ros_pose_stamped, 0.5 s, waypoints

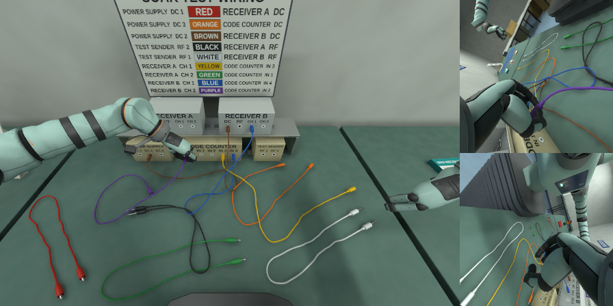R 331 -351 200, 32 12 -94, -33 94 0, 9, tips 15 24 90, 15 54 92, 6 37 62. L 520 137 120, 18 -5 -98, 25 97 0, 1, tips 14 -29 90, 16 -47 92, 6 -38 53. Base. Head 0 39. Camera 153 -1 552, 68 0 -73, 0 -100 0
right_pose: {position: {x: 0.3308, y: -0.3512, z: 0.1996}, orientation: {x: -0.165, y: 0.971, z: 0.031, w: 0.168}}
right_gripper: {position: 0.0086}
right_thumb: {thumb_x: 0.0146, thumb_y: 0.0244, thumb_z: 0.0904}
right_index: {index_x: 0.0145, index_y: 0.0543, index_z: 0.0920}
right_middle: {middle_x: 0.0056, middle_y: 0.0368, middle_z: 0.0622}
left_pose: {position: {x: 0.5197, y: 0.1371, z: 0.1203}, orientation: {x: 0.127, y: 0.987, z: -0.015, w: 0.095}}
left_gripper: {position: 0.0012}
left_thumb: {thumb_x: 0.0138, thumb_y: -0.0287, thumb_z: 0.0902}
left_index: {index_x: 0.0158, index_y: -0.0474, index_z: 0.0918}
left_middle: {middle_x: 0.0057, middle_y: -0.0377, middle_z: 0.0526}
base: {forward: 0.0000, left: 0.0000, turn_left: 0.000}
head: {pan: 0.000, tilt: 0.681}

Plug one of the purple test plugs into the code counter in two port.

right_pose: {position: {x: 0.3308, y: -0.3513, z: 0.1996}, orientation: {x: -0.165, y: 0.971, z: 0.031, w: 0.168}}
right_thumb: {thumb_x: 0.0145, thumb_y: 0.0245, thumb_z: 0.0904}
right_index: {index_x: 0.0148, index_y: 0.0550, index_z: 0.0915}
right_middle: {middle_x: 0.0056, middle_y: 0.0370, middle_z: 0.0620}
left_pose: {position: {x: 0.5378, y: 0.1039, z: 0.0960}, orientation: {x: 0.002, y: 0.996, z: -0.001, w: 0.087}}
left_gripper: {position: 0.0000}
left_thumb: {thumb_x: 0.0175, thumb_y: -0.0488, thumb_z: 0.0772}
left_index: {index_x: 0.0194, index_y: -0.0284, index_z: 0.0782}
left_middle: {middle_x: 0.0056, middle_y: -0.0377, middle_z: 0.0525}
base: {forward: -0.0001, left: -0.0001, turn_left: 0.000}
